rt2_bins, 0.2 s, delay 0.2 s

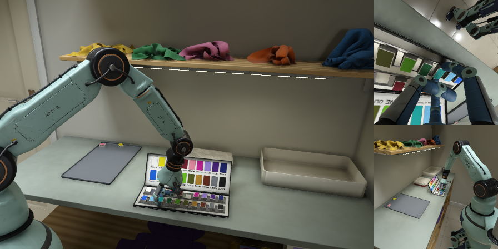R 331 -331 841, -1 26 -97, -5 96 26, 34, tips 0 28 102, 20 10 147, -21 10 146. Base. Camera -494 -592 1476, 91 20 -36, 22 -98 2

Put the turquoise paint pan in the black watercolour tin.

0 128 128 128 128 128 128 192 128 128 128 136 132 130 122 131 130 128 128 128
